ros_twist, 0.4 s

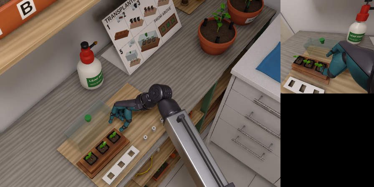R 797 -237 118, 1 66 -75, 99 -13 -11, 23, tips 15 18 122, 15 77 123, 6 36 87, -9 31 78, -18 31 69. Base. Camera 392 207 1240, 30 -46 -84, -83 -55 0

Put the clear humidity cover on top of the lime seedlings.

twist: {linear: {x: 0.036, y: 0.024, z: 0.029}, angular: {x: -0.01, y: -0.03, z: -0.70}}
gripper: {position: 0.023}
thumb: {thumb_x: 0.000, thumb_y: 0.000, thumb_z: 0.000}
index: {index_x: 0.000, index_y: 0.000, index_z: 0.000}
middle: {middle_x: 0.000, middle_y: 0.000, middle_z: 0.000}
ring: {ring_x: 0.000, ring_y: 0.000, ring_z: 0.000}
little: {little_x: 0.000, little_y: 0.001, little_z: 0.003}
cmd_vel: {linear: {x: 0.000, y: 0.000}, angular: {z: 0.000}}
